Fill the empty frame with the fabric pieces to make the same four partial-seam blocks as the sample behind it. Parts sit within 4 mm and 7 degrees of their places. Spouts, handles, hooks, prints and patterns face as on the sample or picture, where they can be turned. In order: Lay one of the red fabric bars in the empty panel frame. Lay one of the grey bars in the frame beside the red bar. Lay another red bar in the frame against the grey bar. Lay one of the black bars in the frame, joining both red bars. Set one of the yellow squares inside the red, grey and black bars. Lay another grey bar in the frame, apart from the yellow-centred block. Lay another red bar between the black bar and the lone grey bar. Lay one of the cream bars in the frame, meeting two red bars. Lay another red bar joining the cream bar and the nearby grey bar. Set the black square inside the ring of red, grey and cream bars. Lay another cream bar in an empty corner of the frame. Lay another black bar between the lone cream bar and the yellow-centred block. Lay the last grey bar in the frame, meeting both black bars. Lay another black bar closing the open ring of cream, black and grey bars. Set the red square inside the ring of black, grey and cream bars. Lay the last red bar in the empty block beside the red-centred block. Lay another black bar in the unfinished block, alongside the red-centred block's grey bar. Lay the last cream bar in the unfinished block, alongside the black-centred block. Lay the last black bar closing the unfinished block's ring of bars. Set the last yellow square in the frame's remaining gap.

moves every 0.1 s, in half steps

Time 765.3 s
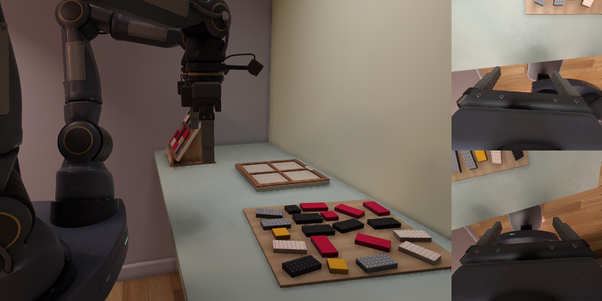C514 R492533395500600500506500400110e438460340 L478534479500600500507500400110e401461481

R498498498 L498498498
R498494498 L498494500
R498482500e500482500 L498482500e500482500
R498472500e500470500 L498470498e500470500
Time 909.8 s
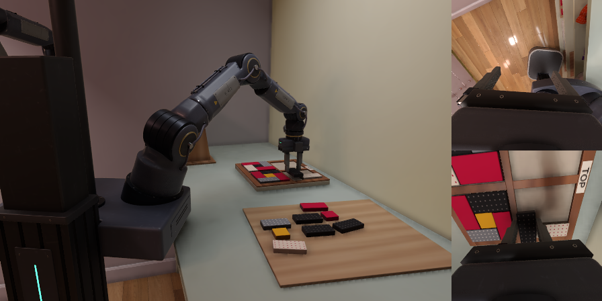C514 R566593552500600500597500524039e514495508 L353528539500600500599500487110e335456464

R500508498
R500508498
R500508498
R498508498
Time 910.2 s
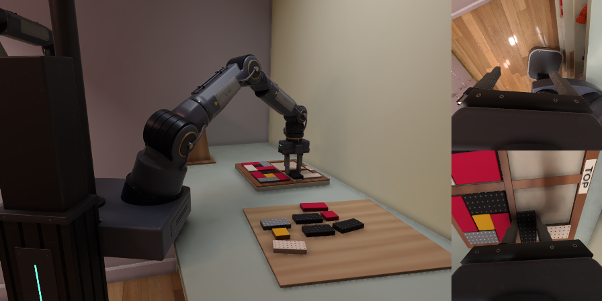C514 R566595552500600500597500524039e514496509 L353528539500600500599500487110e335456464

R498508498
R498508498
hold
R500502500
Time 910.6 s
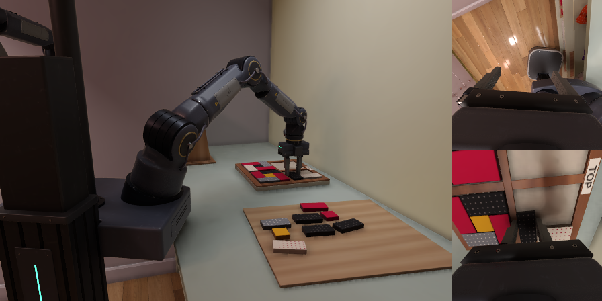C514 R566597552500600500597500524039e514497509 L353528539500600500599500487110e335456464

hold
R498498498
hold
hold
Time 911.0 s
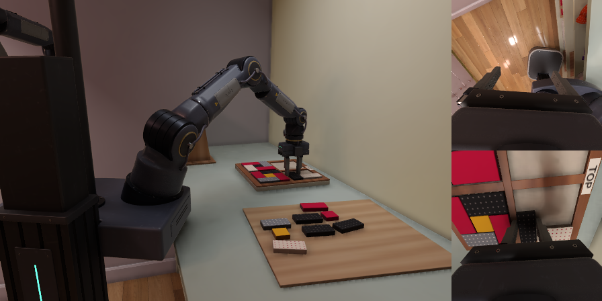C514 R566597552500600500597500524039e514497509 L353529539500600500599500487110e335456464

R500498498500502500510
R500498498500502500505
R498498498500500500500
hold
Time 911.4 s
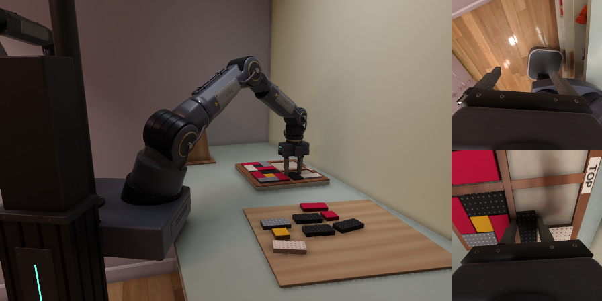C514 R566597552500600500597500524044e514497509 L353528539500600500599500487110e335456464

R498498500
hold
hold
hold
R500498498
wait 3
R498482496
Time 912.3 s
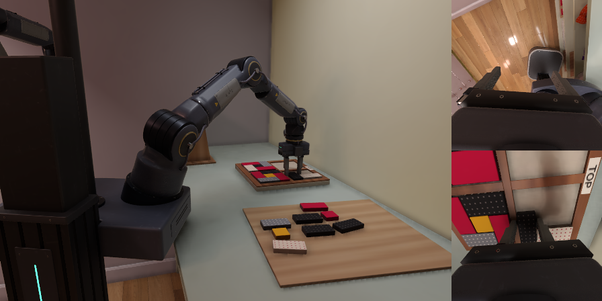C514 R566597552500600500597500524044e514497509 L353528539500600500599500487110e335456464

R495464489500502500505
R487456463500512500500
R480460438500524500500
R478472428500532500500
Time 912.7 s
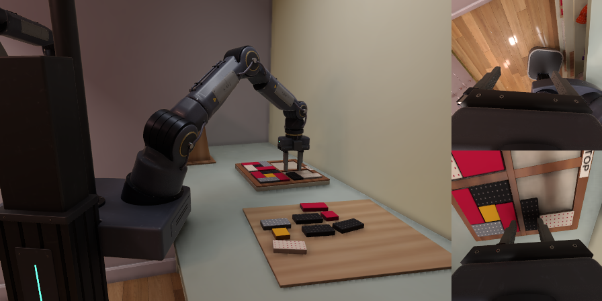C514 R564589545500600500599500515048e512488504 L353528539500600500599500487110e335456464

R479486426500536500500
R477494426500538500500
R477496426500540500500
R479496426500540500500
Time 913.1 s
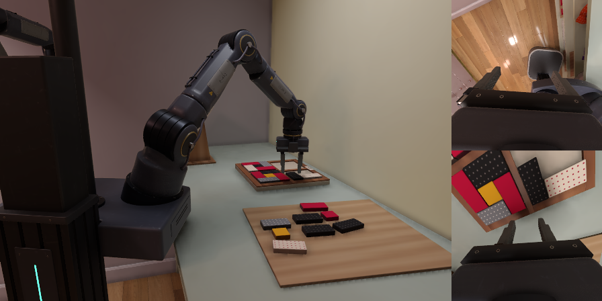C514 R559587529501600500599499487049e508478497 L353529539500600500599500487110e335456464

R478498428500538500500
R479498426500538502500e484474476
R477498426500538502500e484476478
R477498426500540500500e488476475
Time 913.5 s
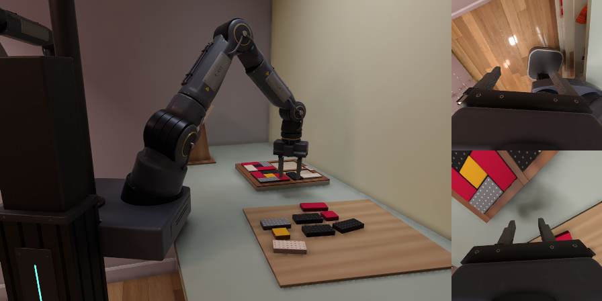C514 R555587514500600500591500459049e505472491 L353529539500600500599500487110e335456464

R478498428500538500500
R478498428500538500500
R479500426498538500500
R478500428498538500500
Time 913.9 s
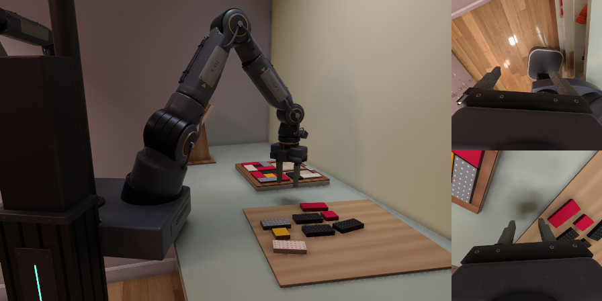C514 R550587498501600500576500435049e503467484 L353529539500600500599500487110e335456464

R478498428500540500500
R479498426500540500500
R479498426500538500500
R479498426500538500500
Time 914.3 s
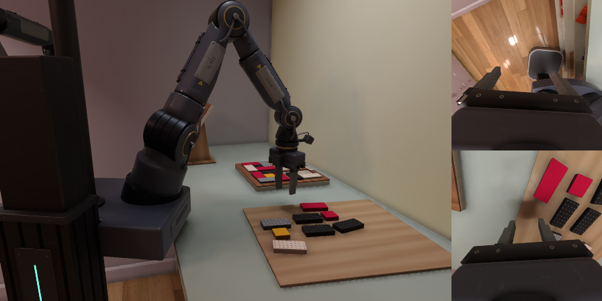C514 R546587483501600500554500416049e502464478 L353529539500600500599500487110e335456464

R477500426500538502500
R477502426500538500500
R479504426500538500500
R477510424500534500500
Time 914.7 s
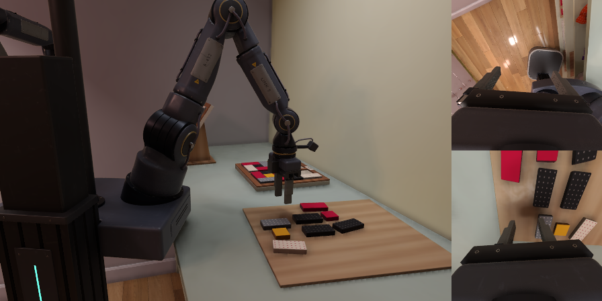C514 R541588467501600500527500404049e502462470 L353528539500600500599500487110e335456464

R479518426500528500500
R485524446498516500500
R493524471
R495514489
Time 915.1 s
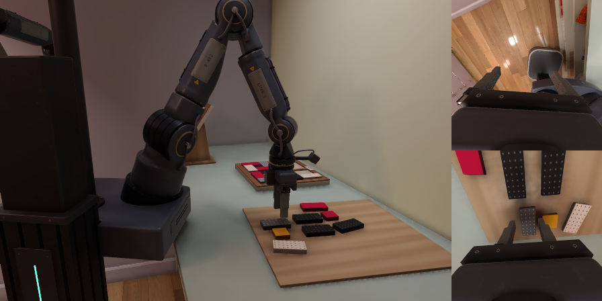C514 R538593456500600500514500401049e506463468 L353528539500600500599500487110e335456464

hold
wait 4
R500500500
hold
hold
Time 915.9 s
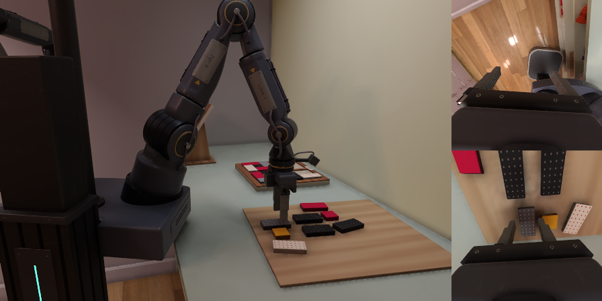C514 R538593456500600500514499401049e507464468 L353528539500600500599500487110e335456464

R500500498
hold
R500502500
R500510500
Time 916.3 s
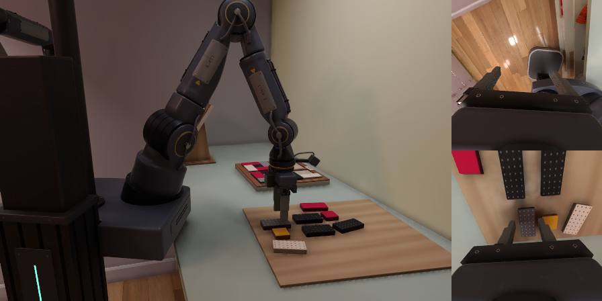C514 R538594456500600499515499401049e507464468 L353528539500600500599500487110e335456464

R500520500
R500524500
R498522500
R498514500
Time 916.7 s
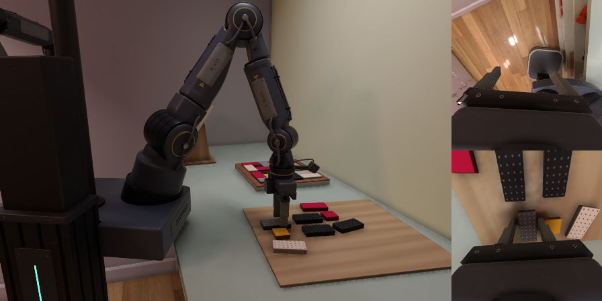C514 R538599456500600499514499401049e511467470 L353528539500600500599500487110e335456464

R500506498502500500485
R500504498
hold
R498500500
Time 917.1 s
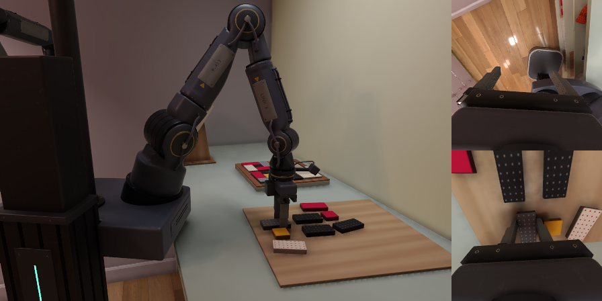C514 R538600456500600500514500401039e513468469 L353528539500600500599500487110e335456464

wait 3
R500500500500500500493
hold
R500500500500500500504
hold
hold
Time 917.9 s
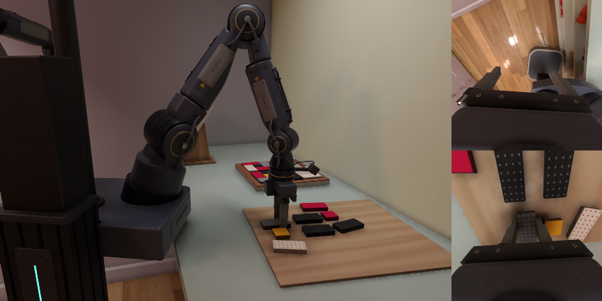C514 R538600456500600500514500401039e513468469 L353528539500600500599500487110e335456464

R500488498
R500474498
R498458498
R498450500e451470491
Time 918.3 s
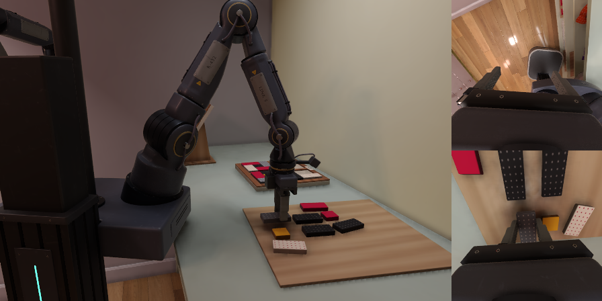C514 R538593456500600500514500401039e508465468 L353528539500600500599500487110e335456464

R498456500e457474490
R498470498
R500484498
hold
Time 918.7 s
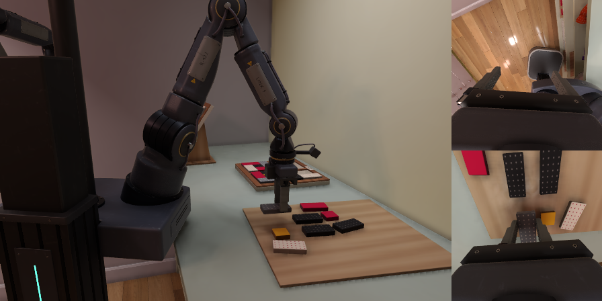C514 R538588456500600500514500401039e501461466 L353528539500600500599500487110e335456464

hold
hold
B503501500
B512505500
B525511500
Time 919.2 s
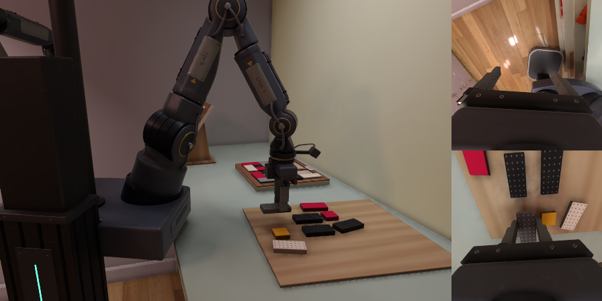C514 R538588457500600500514500401039e501461468 L353528540500600500599500487110e335456466

B538517500
B547520500
B553523500
B556524501
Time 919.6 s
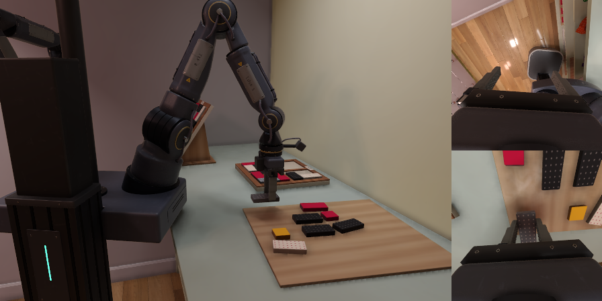C514 R532588478500600500514500401039e495461488 L347528561500600500599500487110e329456486

B554524501
B550522500
B543519500
B533514500
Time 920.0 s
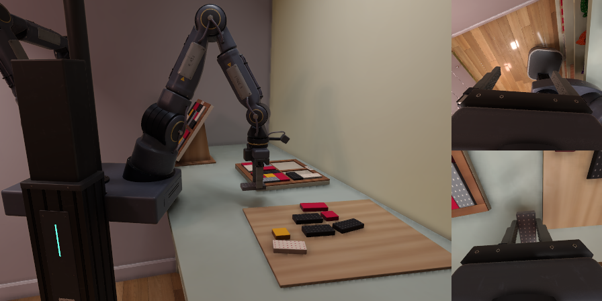C514 R525588501500600500515500401039e489461511 L340529584500600500599500487110e322456509

B521509500
hold
hold
R500500496
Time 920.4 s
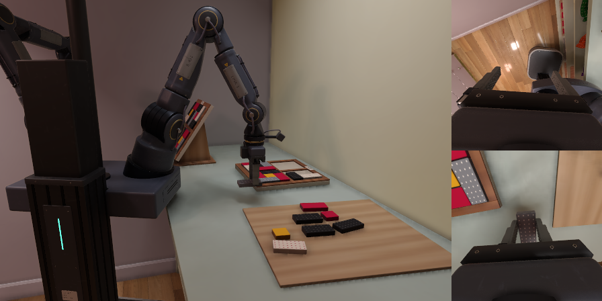C514 R524588506500600500514500401039e487461516 L338528589500600500599500487110e321456514

hold
hold
hold
hold
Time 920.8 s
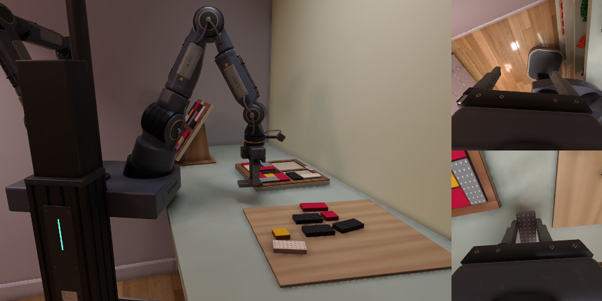C514 R524588506500600500515500401039e487461517 L338529589500600500599500487110e321456514

R500498500
R509492511
R522488526
R542488550500498500500
